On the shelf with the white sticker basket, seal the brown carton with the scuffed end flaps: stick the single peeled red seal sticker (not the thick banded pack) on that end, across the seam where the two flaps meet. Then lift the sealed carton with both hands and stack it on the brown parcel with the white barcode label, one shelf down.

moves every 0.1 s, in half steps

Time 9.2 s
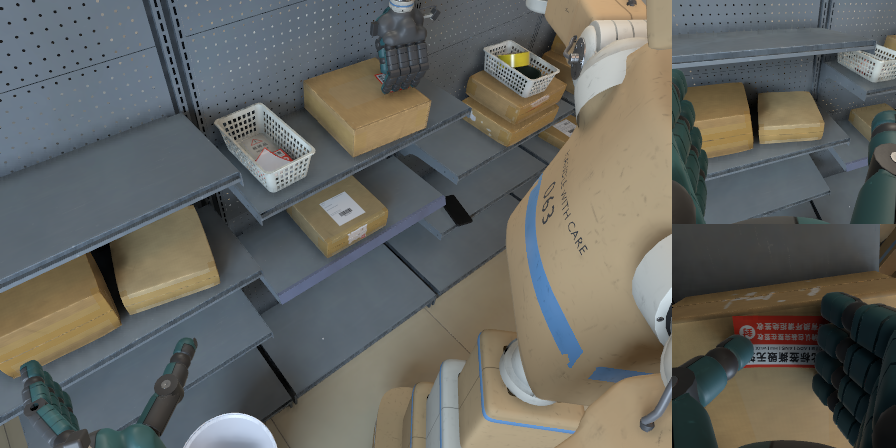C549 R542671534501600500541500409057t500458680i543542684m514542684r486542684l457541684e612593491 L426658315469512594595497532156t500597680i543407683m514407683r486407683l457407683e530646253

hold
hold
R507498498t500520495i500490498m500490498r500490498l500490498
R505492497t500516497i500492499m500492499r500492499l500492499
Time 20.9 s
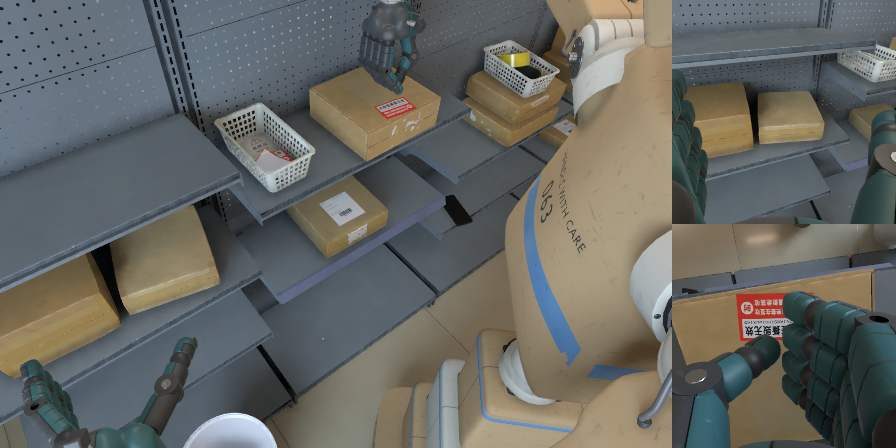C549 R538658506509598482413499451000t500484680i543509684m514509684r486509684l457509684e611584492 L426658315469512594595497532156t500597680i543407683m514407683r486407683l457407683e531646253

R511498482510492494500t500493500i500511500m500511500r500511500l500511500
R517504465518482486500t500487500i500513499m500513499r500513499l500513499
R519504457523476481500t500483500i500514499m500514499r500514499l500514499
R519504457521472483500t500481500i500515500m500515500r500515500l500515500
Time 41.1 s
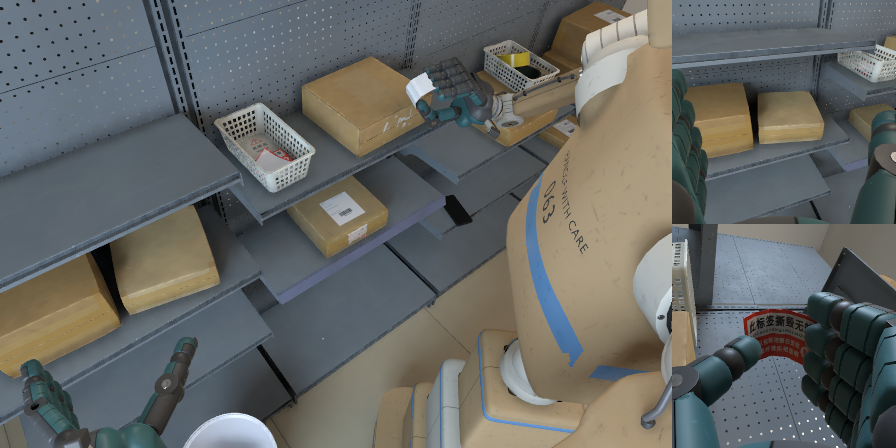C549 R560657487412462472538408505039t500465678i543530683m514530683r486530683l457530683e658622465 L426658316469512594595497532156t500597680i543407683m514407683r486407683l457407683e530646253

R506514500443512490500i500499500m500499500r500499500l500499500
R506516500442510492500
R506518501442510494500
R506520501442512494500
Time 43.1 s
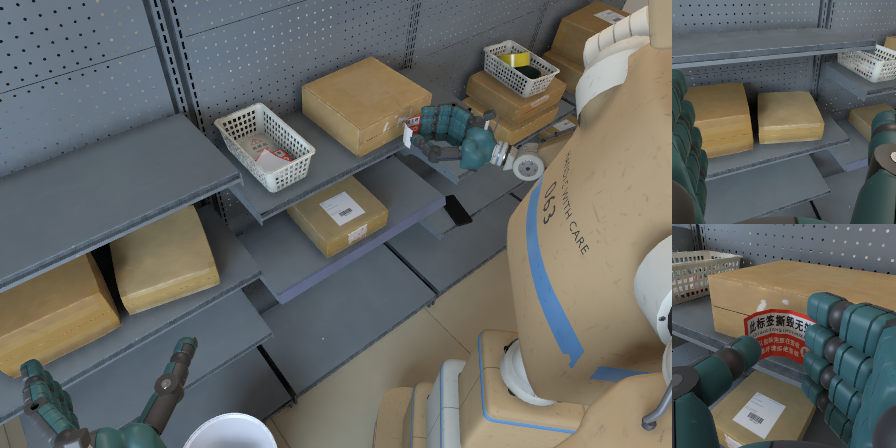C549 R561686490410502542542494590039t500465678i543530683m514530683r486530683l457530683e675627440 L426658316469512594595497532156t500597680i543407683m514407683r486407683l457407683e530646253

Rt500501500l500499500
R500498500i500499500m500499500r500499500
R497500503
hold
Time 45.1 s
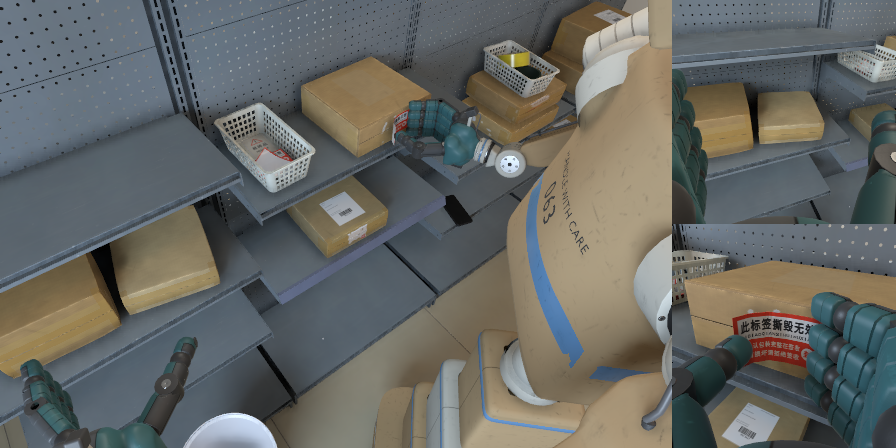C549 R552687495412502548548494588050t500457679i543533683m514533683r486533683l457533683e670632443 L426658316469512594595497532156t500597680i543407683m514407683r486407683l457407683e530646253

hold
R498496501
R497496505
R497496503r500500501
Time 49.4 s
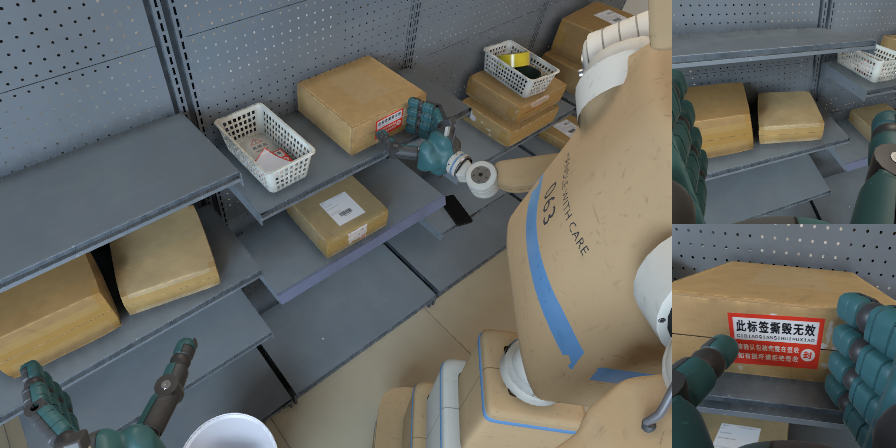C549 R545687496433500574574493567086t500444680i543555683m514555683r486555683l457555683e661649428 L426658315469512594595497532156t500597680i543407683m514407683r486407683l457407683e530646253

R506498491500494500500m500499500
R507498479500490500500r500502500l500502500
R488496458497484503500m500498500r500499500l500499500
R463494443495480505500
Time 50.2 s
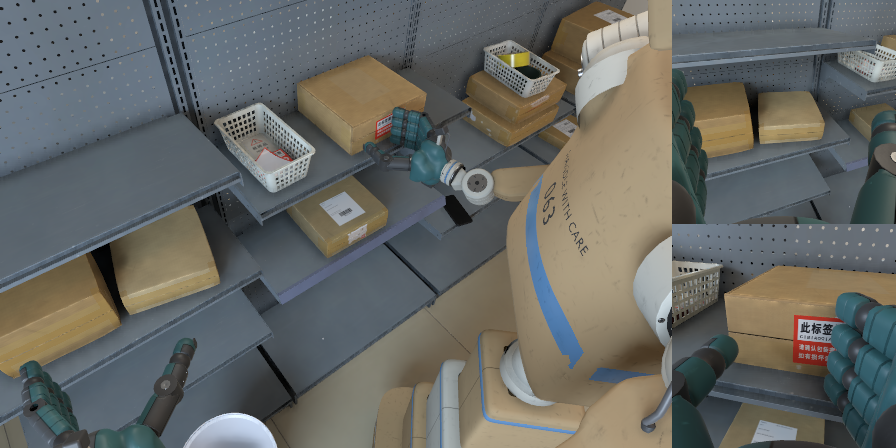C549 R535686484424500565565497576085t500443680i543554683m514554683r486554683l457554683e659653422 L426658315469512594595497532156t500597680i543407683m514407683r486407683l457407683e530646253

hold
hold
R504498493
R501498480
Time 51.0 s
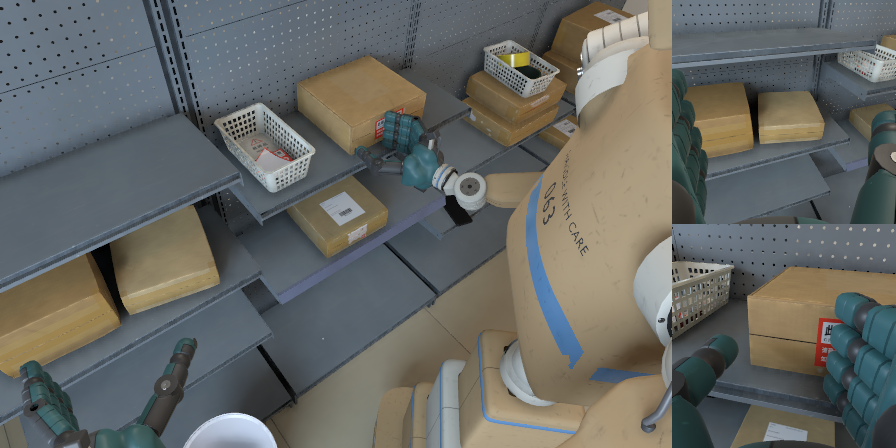C549 R530686480424500565565497576084t500443680i543553683m514553683r486553683l457553683e655657418 L426658315469512594595497532156t500597680i543407683m514407683r486407683l457407683e530646253

R494498509
hold
hold
hold
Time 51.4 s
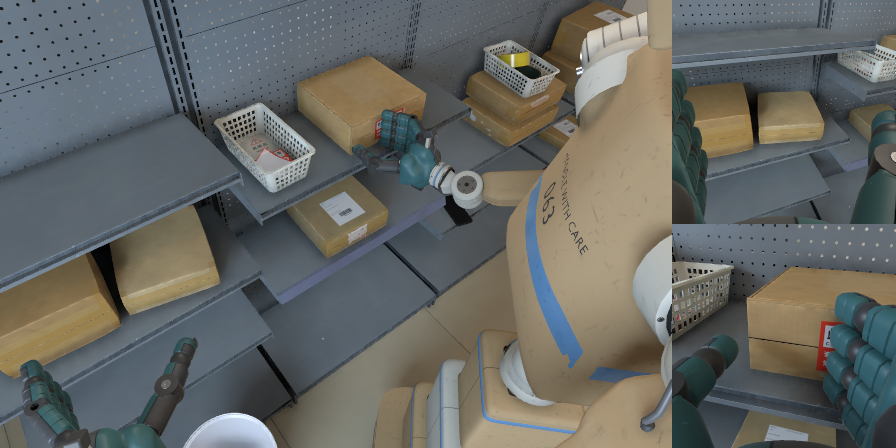C549 R529686481424500565565497576084t500443680i543553683m514553683r486553683l457553683e654657419 L426658315469512594595497532156t500597680i543407683m514407683r486407683l457407683e530646253

R500498500
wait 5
R501498502l500501500
Rr500501500
hold
hold
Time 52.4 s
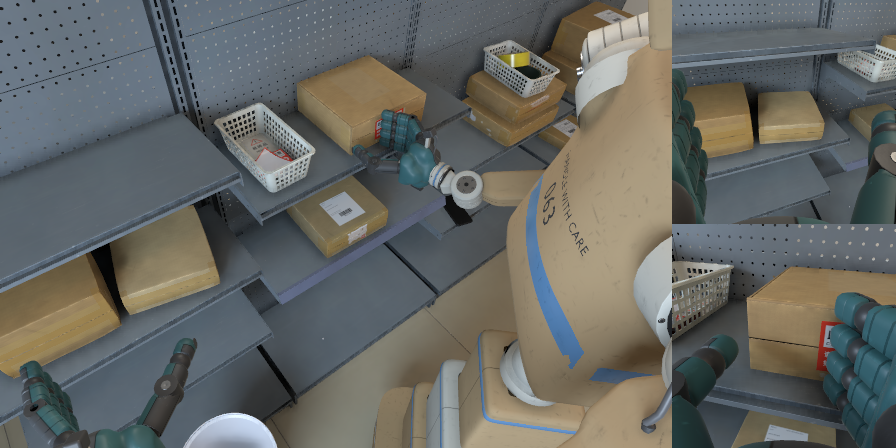C549 R529686481424500565565497576084t500443680i543553683m514553683r486553683l457553683e654657419 L426658315469512594595497532156t500597680i543407683m514407683r486407683l457407683e530646253

R497498503
R495498505
hold
R500498508
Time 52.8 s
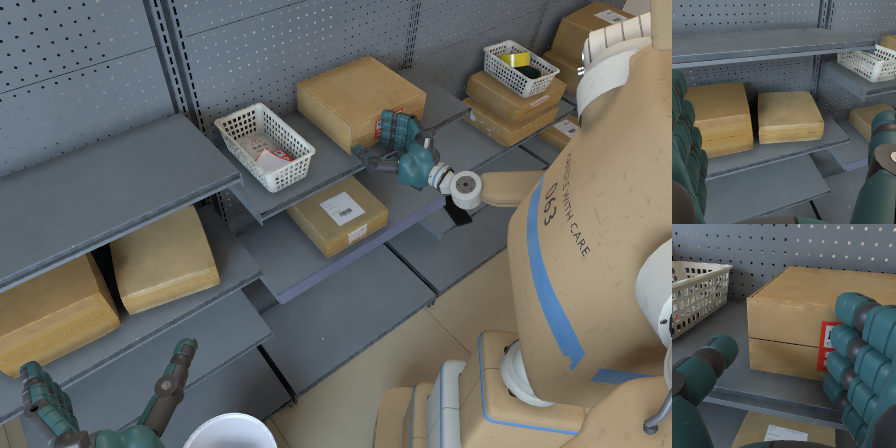C549 R529686481425500566566497575084t500443680i543554683m514554683r486554683l457554683e653657419 L426658315469512594595497532156t500597680i543407683m514407683r486407683l457407683e530646253

R509498515
R519498523r500501501l500501501
R526498529r500502501l500502501
R530498530m500503500r500503501l500503501
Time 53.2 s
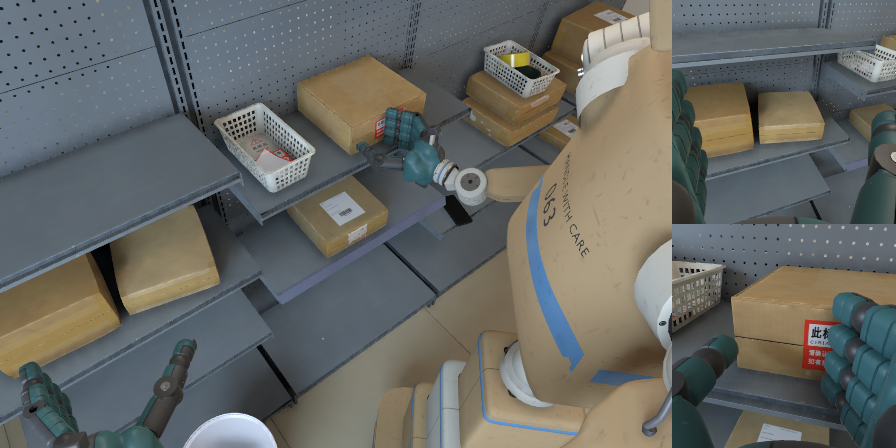C549 R532686484425501566566497575082t500443680i543551683m514551683r486551683l457551683e656655422 L426658315469512594595497532156t500597680i543407683m514407683r486407683l457407683e530646253

R529498532r500504501l500504501 L503496503
R526498529m500504500
R524498529r500505500l500505500
R520498526
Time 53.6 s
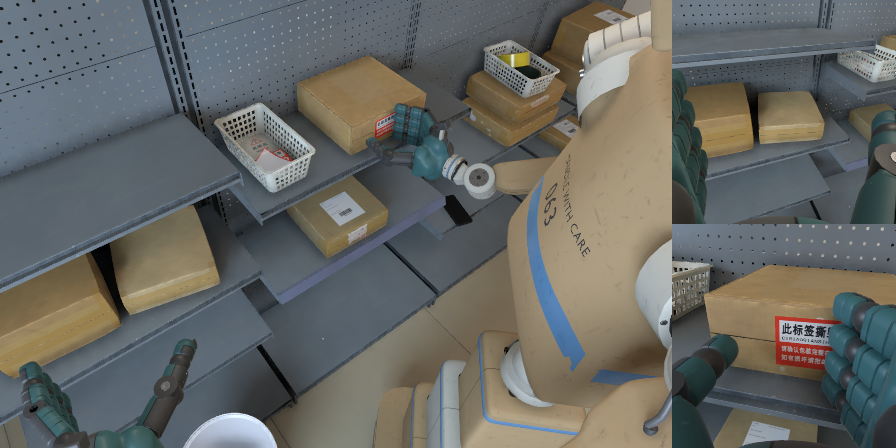C549 R539686489425501566566497575083t500443680i543552683m514552683r486552683l457552683e660650427 L426658315469512594595497532156t500597680i543407683m514407683r486407683l457407683e530646253

R512498519m500505500r500505500l500505500
Rr500505500l500505500
Rr500506501l500506501
Rm500505500
R498498508t500498500i500503500m500508500r500508500l500508500
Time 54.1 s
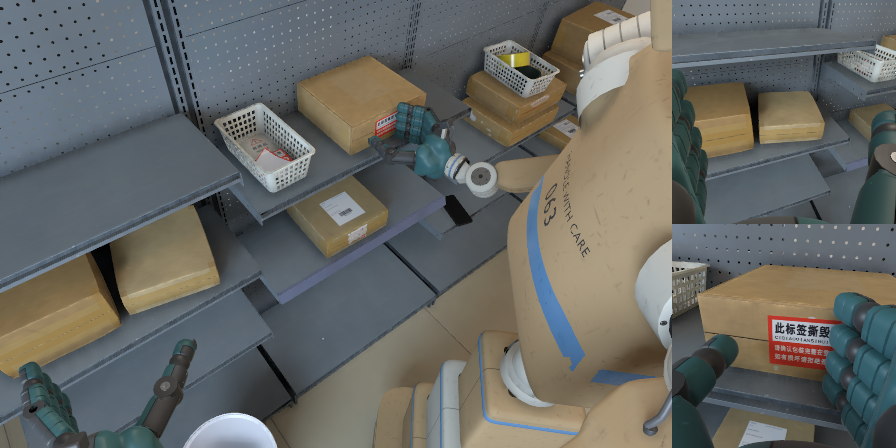C549 R539686490425501566566497575083t500443680i543552683m514552683r486552683l457552683e661649428 L426658315469512594595497532156t500597680i543407683m514407683r486407683l457407683e530646253

R491496496499506504500t500492500i500509500m500514500r500515500l500515500
R482492483497516505500t500487500i500514500m500521499r500522499l500522499
R473490468497522505500t500483500i500515500m500518499r500524498l500522499
R469490459500522502500i500508500m500510500r500512500l500510500
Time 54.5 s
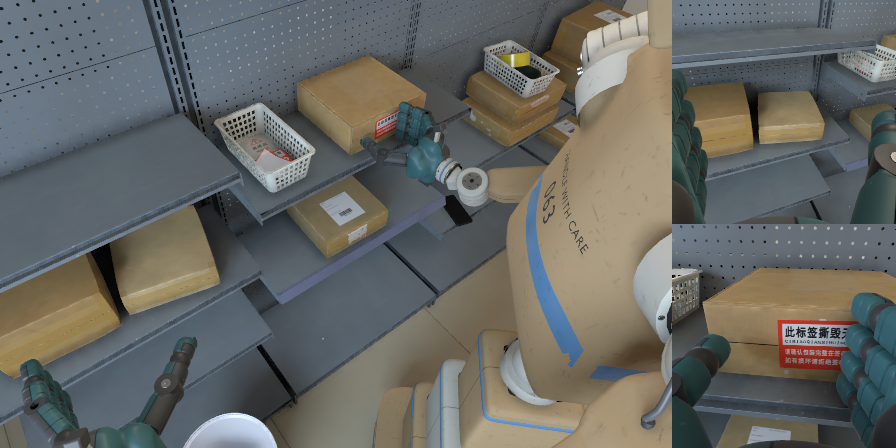C549 R537686488431500572572500569106t500436681i543568683m514568683r486568683l457568683e655656419 L426658316469512594595497532156t500597680i543407683m514407683r486407683l457407683e530646253

R466490461500524500500m500502500r500503500l500502500
R465492467500526500500r500498500
R467496484500526502500l500498500 L504496501
R469498501500526502500
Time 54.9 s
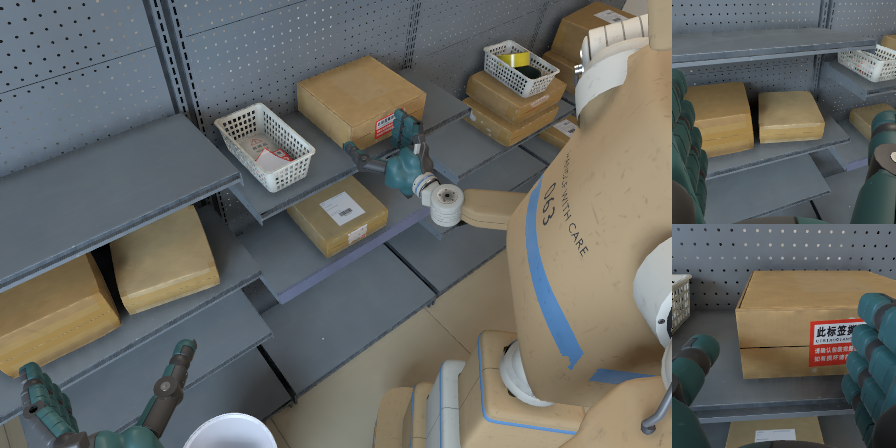C549 R528684480448499585585500552121t500426681i543573683m514573683r486573683l457573683e641666403 L426658315469512594595497532156t500597680i543407683m514407683r486407683l457407683e530646253

R473498516500526500500
R480498524498524500500
R489498526498522500500
R500498525500520500500
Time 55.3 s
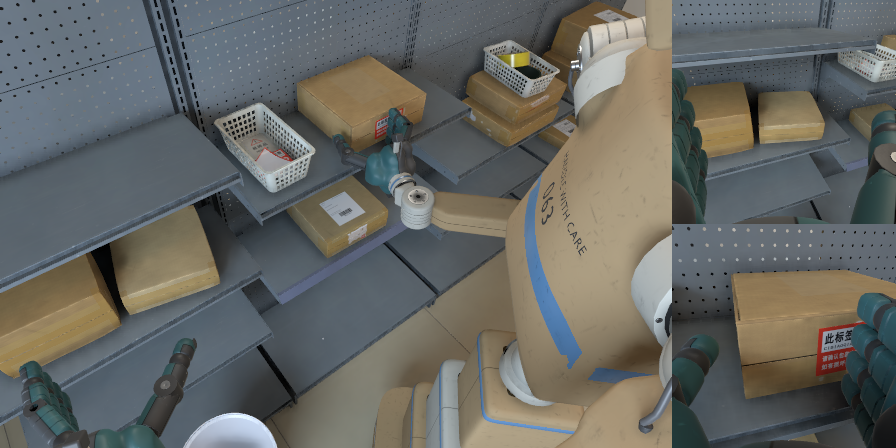C549 R524684484463499593593500537122t500425681i543573683m514573683r486573683l457573683e627670405 L426658315469512594595497532156t500597680i543407683m514407683r486407683l457407683e530646253

R509498521500514500500
R518498519
R530496522
R539496526
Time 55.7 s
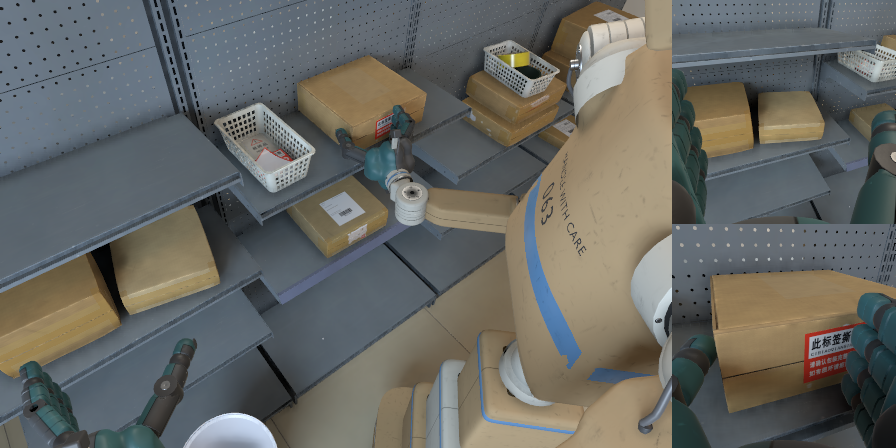C549 R526684488470499595595500530122t500425680i543573683m514573683r486573683l457573683e626670409 L426658315469512594595497532156t500597680i543407683m514407683r486407683l457407683e531646253

R546498532500502500500
R550498539
R553498542
R557500543
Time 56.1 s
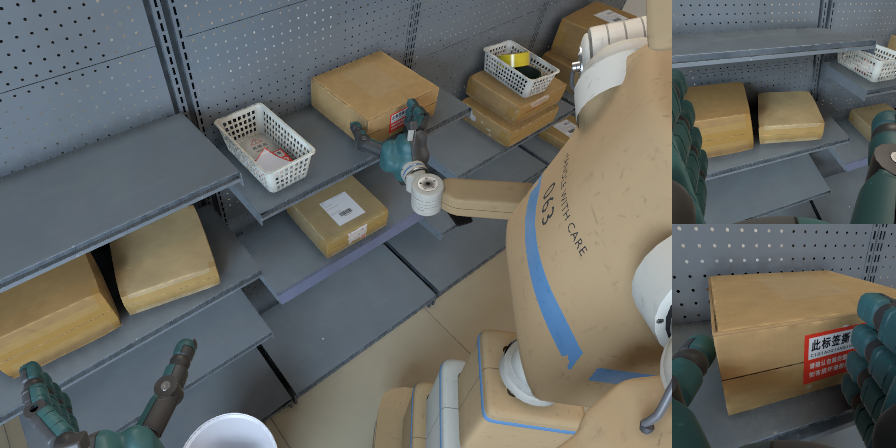C549 R537684496470500595595500530123t500424680i543573683m514573683r486573683l457573683e636667416 L426658315469512594595497532156t500597680i543407683m514407683r486407683l457407683e530646253

R557498543
R556498541
R556498541t500502500
R558498541
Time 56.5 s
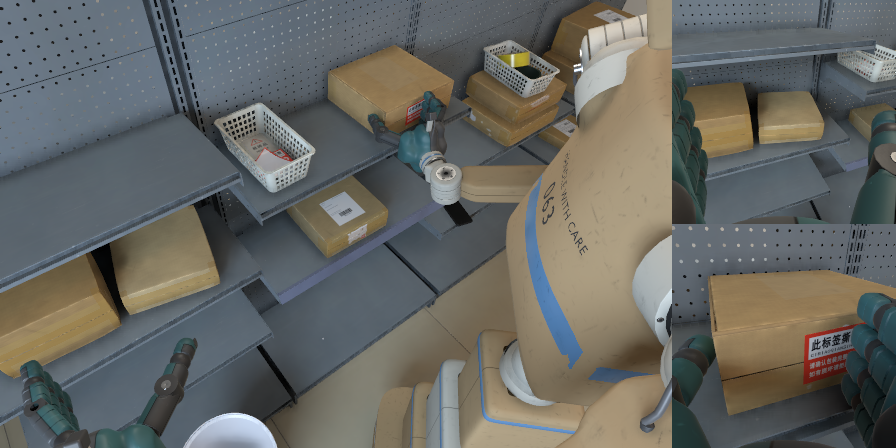C549 R547684504470500595595500530123t500424680i543573683m514573683r486573683l457573683e646660425 L426658315469512594595497532156t500597680i543407683m514407683r486407683l457407683e530646253

R558498541
R556498541
R554498540t500502501
R552498538
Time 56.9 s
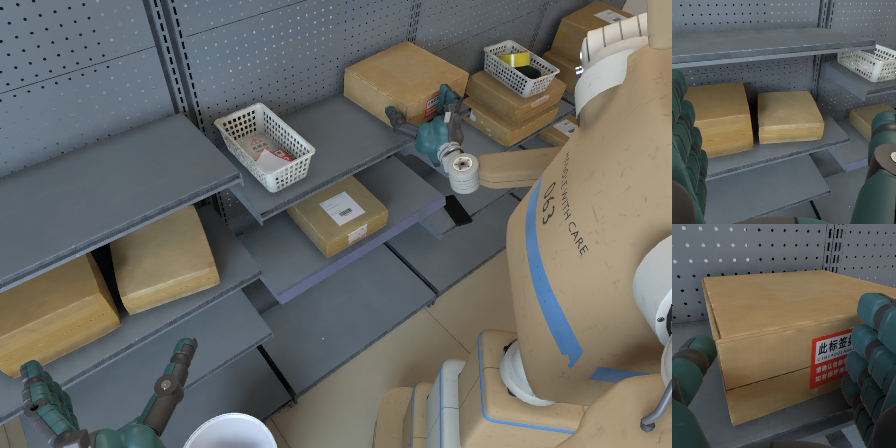C549 R560684514470500595595500530123t500424680i543573683m514573683r486573683l457573683e654652434 L426658315469512594595497532156t500597680i543407683m514407683r486407683l457407683e530646253

R549498535
R542498539t500505501m500499500
R534498539t500507502
R524498537t500510503m500498501r500498501l500498501 L502496507
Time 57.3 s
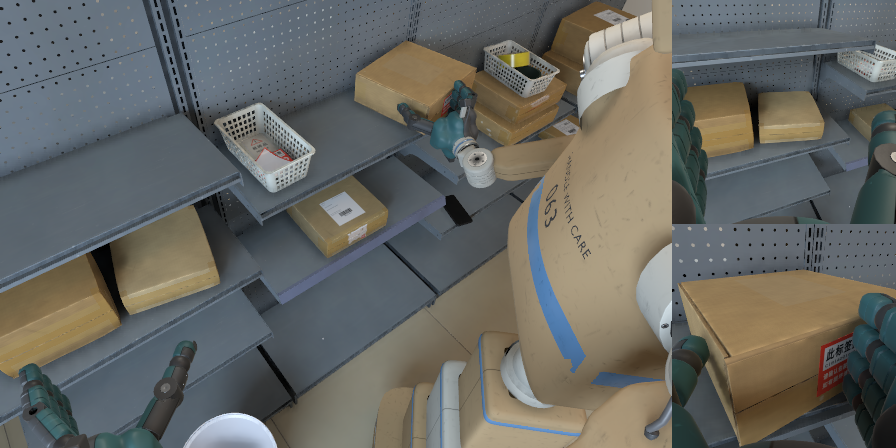C549 R570684518470500595595501530131t500417678i543574683m514574683r486574683l457574683e660645438 L426658314469512594595497532156t500597680i543407683m514407683r486407683l457407683e530646253

R511498532t500509503i500497501m500497501r500497501l500497501
Rt500512503i500496501m500496501r500496501l500496501
hold
R496498526
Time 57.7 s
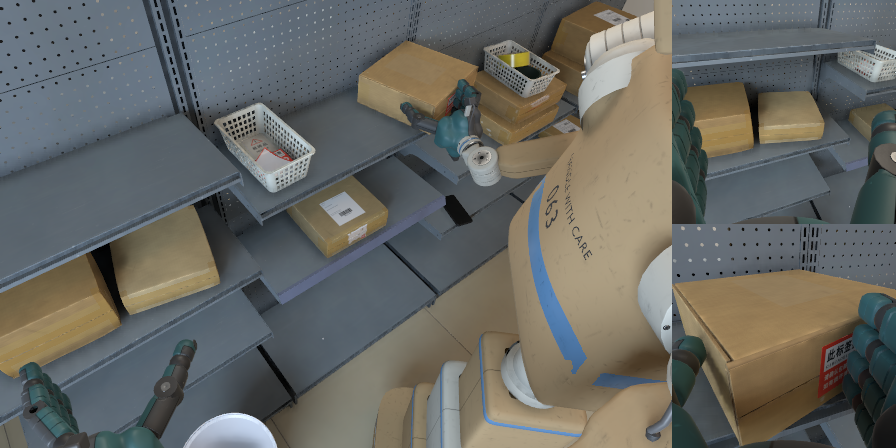C549 R572684519469500595595501531133t500415678i543574683m514574683r486574683l457574683e661643439 L426658315469512594595497532156t500597680i543407683m514407683r486407683l457407683e530646254

R497498522
R494500500502508500500
R493500478502510500500
R506498477
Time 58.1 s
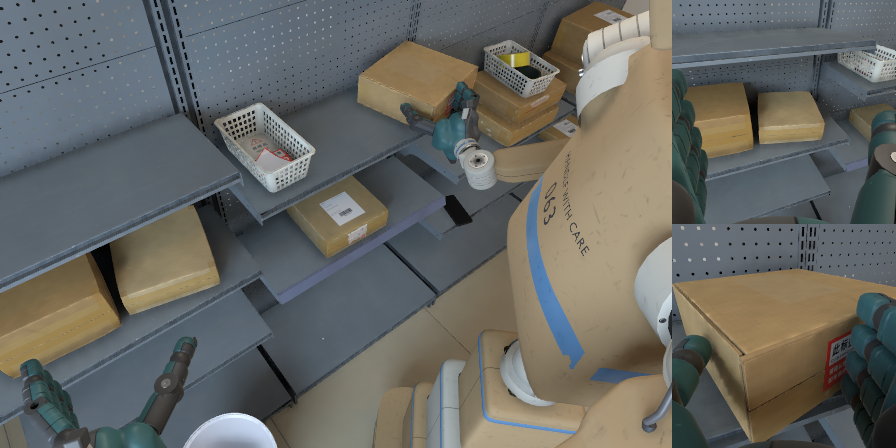C549 R571685517472500596596501528127t500419679i543572684m514572684r486572684l457572684e660646436 L426658316469512594595497532156t500597680i543407683m514407683r486407683l457407683e530646254

R524496487t500508502l500497500
R540496498502496500500t500503501i500501500m500501500r500501500l500501500 L505496495
R546496505502488500500t500502500
R549496510500484500500 L504496499
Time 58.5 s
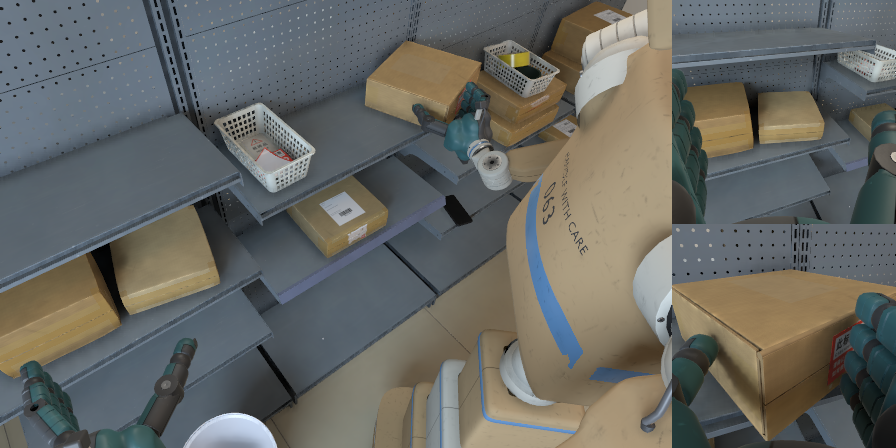C549 R577684516469499595595501531121t500424681i543571684m514571684r486571684l457571684e666641435 L426658315469512594595497532156t500597680i543407683m514407683r486407683l457407683e530646253

R550498515500484500500 L502496500
R551498517500482500500
R549498518500482500500
R547498518500484500500
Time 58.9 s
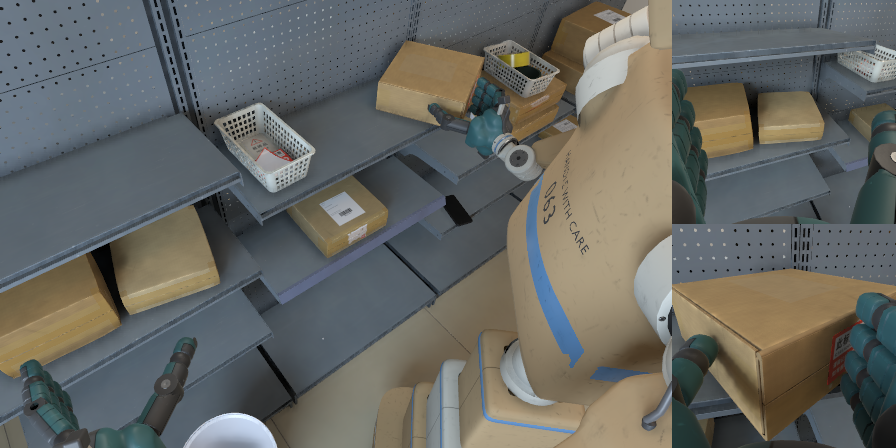C549 R589684520455500589589501545122t500424680i543572684m514572684r486572684l457572684e674629439 L426658315469512594595497532156t500597680i543407683m514407683r486407683l457407683e530646253

R545498519502486499500
R539496516502488499500
R532496514500490500500
R518498509500494500500
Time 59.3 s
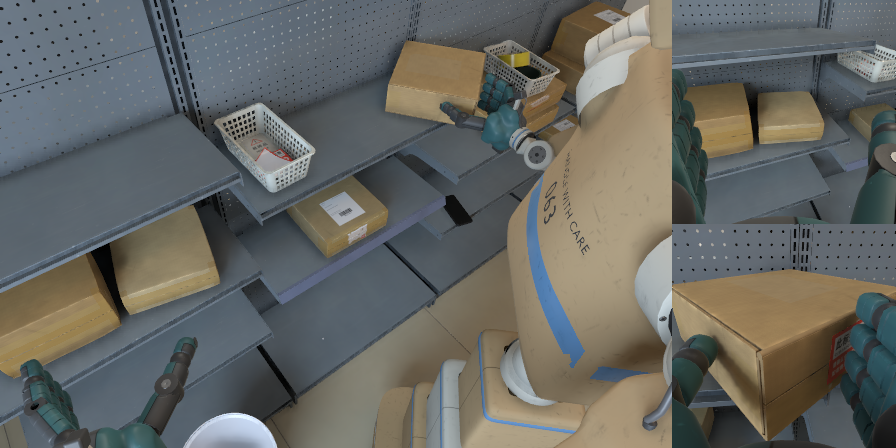C549 R595684523447500585585501553122t500424680i543572684m514572684r486572684l457572684e677621443 L426658315469512594595497532156t500597680i543407683m514407683r486407683l457407683e530646253

hold
hold
hold
R510498476t500499501i500503500m500503500r500503500l500503500
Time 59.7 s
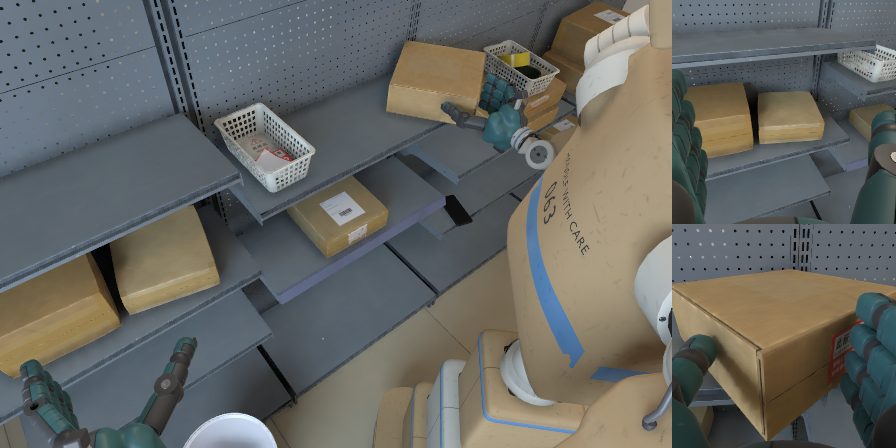C549 R596685523446500584584500554122t500424680i543572684m514572684r486572684l457572684e677621443 L426658316469512594595497532156t500597680i543407683m514407683r486407683l457407683e530646253

R519500455502502499500t500498501
R522504446507502489500t500492501i500508500m500508500r500508500l500508500
R517508447514502479500t500493500
R511510455524502463500
